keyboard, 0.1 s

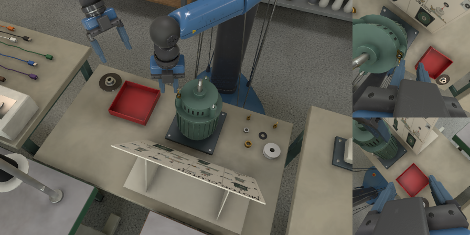R -209 611 600, 30 87 -40, -80 0 -59, 80. L -40 670 501, 0 100 0, -100 0 -1, 30. Base. Camera 914, -2 86 50, 100 3 0

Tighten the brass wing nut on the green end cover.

L> d4 s1 q2
